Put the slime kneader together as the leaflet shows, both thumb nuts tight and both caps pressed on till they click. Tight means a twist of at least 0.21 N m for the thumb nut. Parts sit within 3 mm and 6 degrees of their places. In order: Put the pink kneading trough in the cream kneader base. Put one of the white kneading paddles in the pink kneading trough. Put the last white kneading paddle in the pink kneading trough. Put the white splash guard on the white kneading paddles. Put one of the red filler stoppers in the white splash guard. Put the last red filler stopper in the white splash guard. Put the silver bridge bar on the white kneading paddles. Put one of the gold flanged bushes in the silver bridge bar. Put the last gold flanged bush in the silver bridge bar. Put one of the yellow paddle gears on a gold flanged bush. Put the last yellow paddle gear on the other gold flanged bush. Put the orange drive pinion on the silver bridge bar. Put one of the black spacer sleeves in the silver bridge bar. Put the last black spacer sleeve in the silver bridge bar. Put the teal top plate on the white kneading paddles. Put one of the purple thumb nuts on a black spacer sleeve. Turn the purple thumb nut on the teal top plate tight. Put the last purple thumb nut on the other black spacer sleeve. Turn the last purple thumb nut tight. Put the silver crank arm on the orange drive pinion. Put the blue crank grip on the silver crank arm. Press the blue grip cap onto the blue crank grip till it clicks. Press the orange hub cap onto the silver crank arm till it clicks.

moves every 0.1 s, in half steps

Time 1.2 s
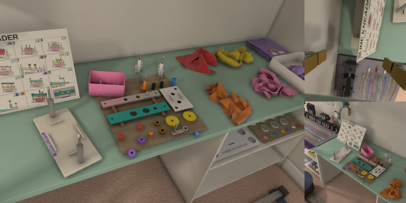C541 R340624452500600500545500411176e360475354

R500500500500500500460
R504494499500500500460
R509484495500502500460
R528474485
R554468473500504500460
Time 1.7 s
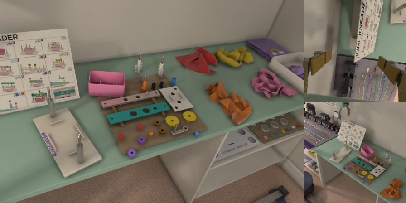C541 R344620450500600500544500410143e361473352

R583470466500506500500
R605472462498508501500
R621480463498508501500
R627484469497510499500
R630490476497510499500
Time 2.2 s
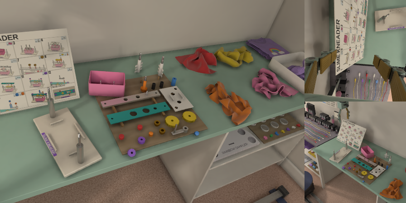C541 R372614441499600501537501407125e376464343

R634496485497510497500
R635502494499510496500
R632506503499510496500
R633508511499510496500
R632512520499510496500
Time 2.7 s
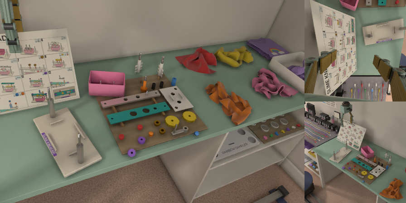C541 R406615441498600500529501404125e393464343

R629518530499510496500
R626522538500510496500
R622528545500510496500
R620530551500510496500
R616536558500510496500
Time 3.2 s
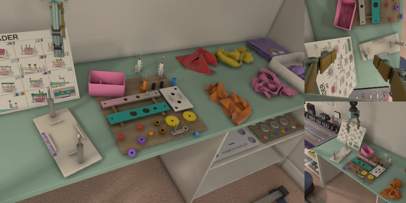C541 R438621451498600499521499402125e410475353

R610544565503508497500
R604550571503510497500
R598556576503510497500
R588566578504510494500
R580578576504508494500
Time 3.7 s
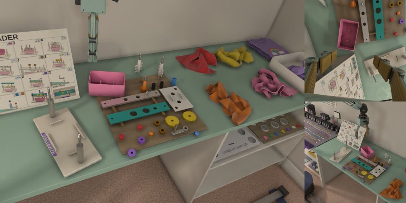C541 R463635469499600498513498401125e426498368

R566586571505508496500
R550590562505506496500
R532584544505504496500
R517574528
R508558514
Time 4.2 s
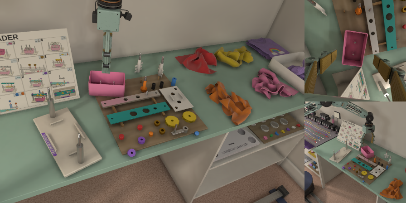C541 R473655480499600498509498400125e434522381

R501538508
R499518503
R499506503
hold
R498500501502502499500
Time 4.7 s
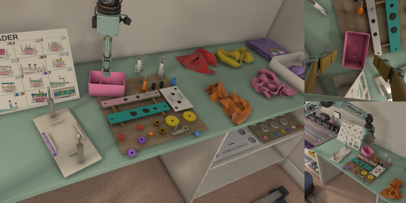C541 R473659481500600500509500400125e435524381

hold
R500500500
hold
hold
hold
R497500499
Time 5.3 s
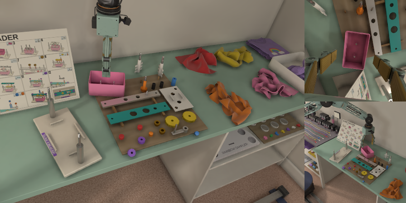C541 R473659481500600500508500400125e434523381

R497500497 B502500500
R494500496 B503500500
R492500497 B505500500
R490500495 B505500500
R490500495 B506500500
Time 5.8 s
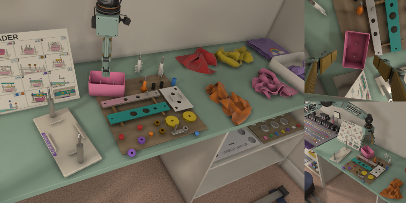C541 R473659481500600500508500400125e435522382

R487500494 B507500500
R485500493 B509500500
R482500492 B510500500
R481500490 B511500500
R479498491 B512499500
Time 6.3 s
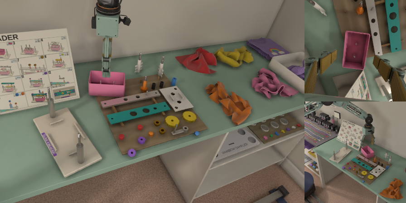C541 R473659481500600500508500400125e437518383

R477498490 B513499500
R475500486 B513500500
R472500489 B514500500
R473500487 B515500500
R473498487 B516500499
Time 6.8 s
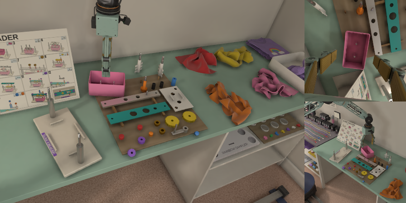C541 R473658481500600501508500400125e439514384

R471502485 B516500499
R470500484 B516500500
R469500486 B517500500
R468498484 B518499500
R468498484 B518499500
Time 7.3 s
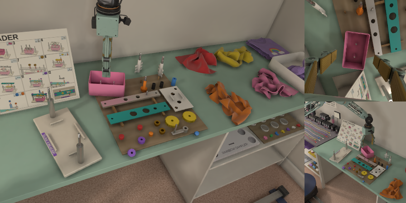C541 R473658481501600501508501400125e443509386

R468500482 B518500500
R466500485 B518500500
R468500484 B518500500
R468498484 B518500499
R466502485 B518500500
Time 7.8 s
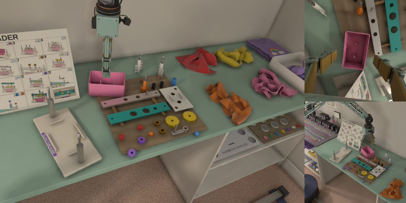C541 R473659481500600500508500400125e447504389

R470500484 B518500500
R468500484 B518500500
R468498484 B518499500
R468498484 B517499500
R471500485 B517500500
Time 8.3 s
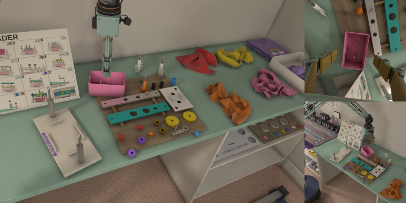C541 R473658480500600501508501400125e450500391

R472502487 B516500500
R474500488 B515500500
R475498486 B514500499
R474500488 B514500499
R479498489 B513500500
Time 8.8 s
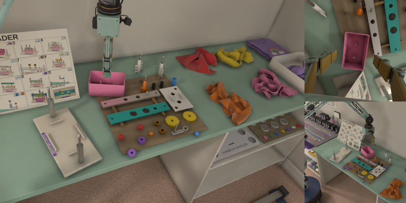C541 R474658481500600501508501400125e454497393

R477500491 B512500500
R479502489 B511500500
R481500490 B511500500
R485500493 B510500500
R486500492 B508499500
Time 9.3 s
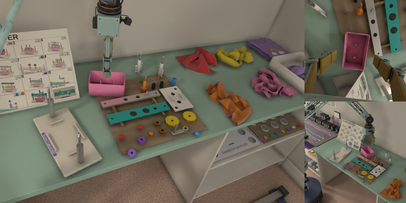C541 R474659481500600500508500400125e456495395

R489500494 B507500500
R489500494 B506500500
R491500499 B505500500
R494498496 B503500500
B502500500
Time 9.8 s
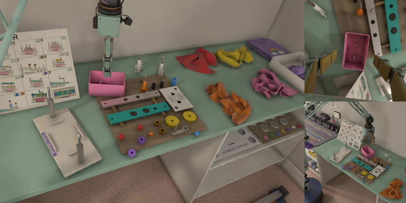C541 R474659481500600500508500400125e457494395

R497500497
hold
hold
R500508500
R499520503500498500500
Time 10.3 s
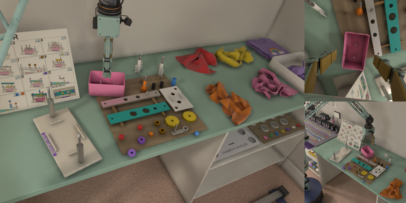C541 R474659481500600500508500400125e457494396

R499538503
R498550501
R500560500
R500562500
R500558500
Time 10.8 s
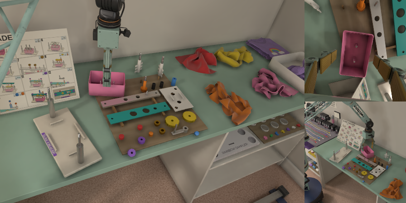C541 R474673481500600499508499400125e458502401

R500552500
R500538500
R500524500
R500508500
hold
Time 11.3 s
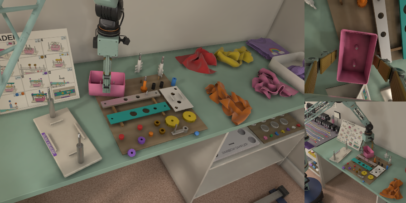C541 R474680481500600500508500400125e459507405

hold
R500500500500500500460
R500500500500500500460
R500500500500500500460
R500500500500500500460
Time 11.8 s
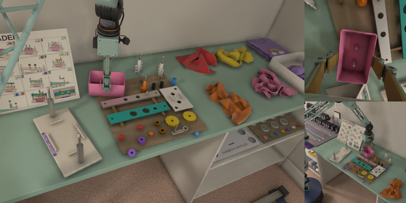C541 R474680481500600500508500400099e459507404

R500500500500500500460
R500500500500500500490
R500500500500500500490
R500500500500500500490
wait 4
R500488500
R500474496500502500500
R507454478500506500500
R513442456500514500500
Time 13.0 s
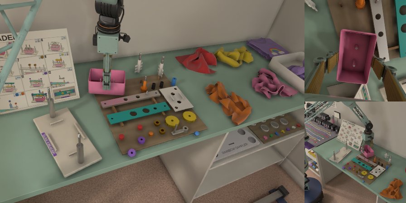C541 R474676479500600500507500400099e459503402

R518440425498526501500
R518446395498534501500
R511462376496540501500
R501470367496542501500
R484480369494544500500
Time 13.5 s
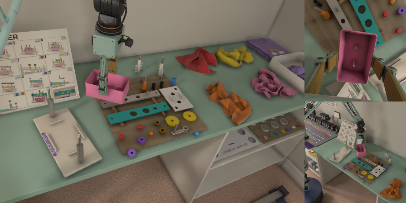C541 R477664453500600503477503403099e461483385

R472486370492544501500
R456494373492544501500
R443502378492542501500
R431510385494542502500
R421516395494542502500
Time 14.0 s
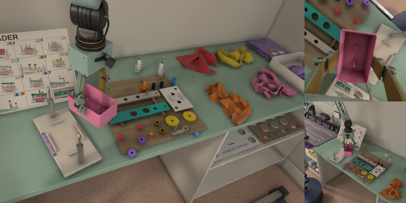C541 R465663422501600502441502419099e454470373

R418522409494540502500
R418528426494536502500
R433534447494526502500
R450538464497516503500
R472534483497508503500
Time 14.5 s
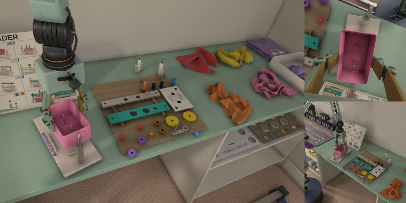C541 R447670404501600500421501438099e443471376

R489526494
hold
hold
R498500501
hold
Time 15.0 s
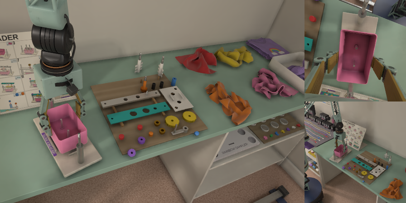C541 R446673404500600499420500439099e443474379

hold
hold
R501506502
R499514503
R499520503
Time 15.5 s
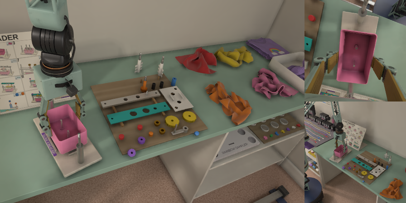C541 R446675404500600499420500439099e443475380

R498518501
R500514500
R502514499
R500512500
hold
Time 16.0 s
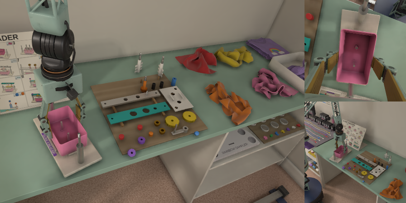C541 R446678404500600500421500439099e444477382

hold
R500506500
R500502500
R501500497
R501498497
R501498497
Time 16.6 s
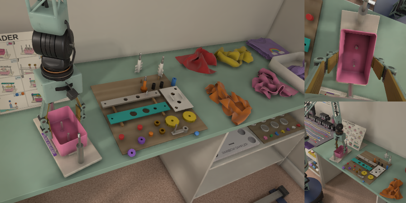C541 R446677404500600500420500439099e443477382

R501498497
R501500497
R502502499
R500504500
R499506503
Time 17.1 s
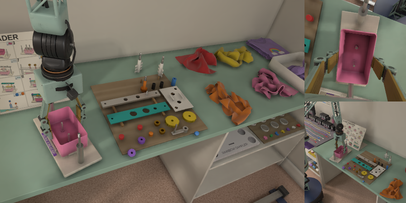C541 R446678403501600499420500440099e444477383

R497508503
R497508503
hold
hold
R498504501503500501511
